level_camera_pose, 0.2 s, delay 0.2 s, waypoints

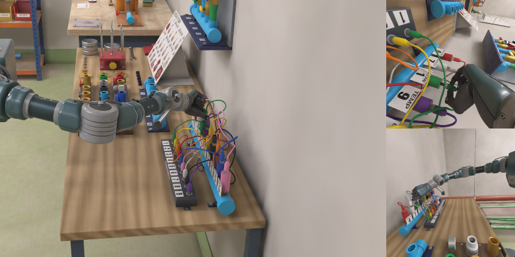R 90 752 1639, 85 50 16, -17 -1 98, 1, tips 17 35 106, 18 58 108, 6 45 63, -10 43 56, -22 42 50. Base. Camera 915, 2 44 90, 100 -5 0
R522688660585550516483499598001t500500500i500500500m500500500r500500500l500500500 B500500500

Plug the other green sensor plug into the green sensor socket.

R521689659585551515483499599000t505527481i507474477m500501499l500501499
